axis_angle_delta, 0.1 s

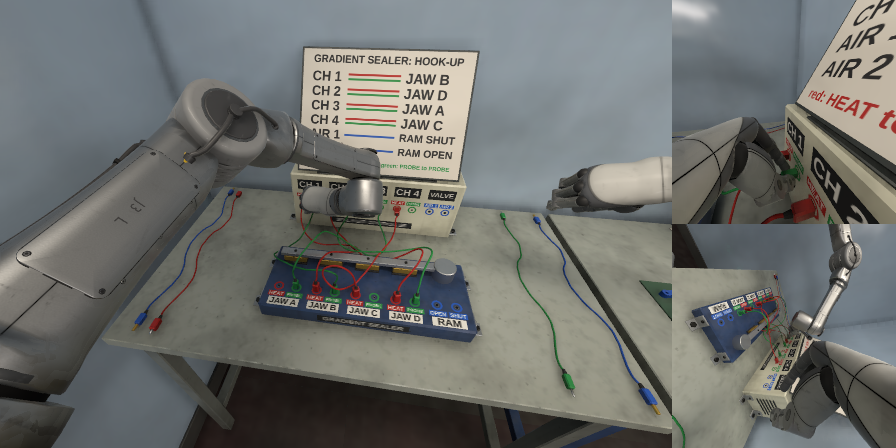R 542 -431 267, 63 -10 -77, 15 99 0, 14, tips 15 29 134, 16 73 135, 7 47 80, -11 43 71. L 770 51 101, 62 6 -78, -13 -98 -17, 0, tips 17 -41 133, 17 -62 134, 7 -48 70, -11 -46 63. Base. Head 0 41. Camera 134 -3 585, 75 0 -66, 0 -100 0

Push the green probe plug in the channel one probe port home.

right position: 0.2 0.0 -0.1; rotation: 0.14 0.99 -0.02 0.1; gripper: 1.4; thumb: 0.0 -0.1 0.0; index: 0.0 0.0 0.0; middle: 0.0 0.1 -0.1; ring: 0.0 0.0 0.0
left position: 1.1 0.0 -0.1; rotation: 0.03 -0.22 -0.98 2.1; thumb: 0.3 -3.1 -1.5; index: 0.6 3.1 -1.6; middle: 0.0 0.0 0.0; ring: 0.0 0.0 -0.1
base: 0.0 0.0 0.0
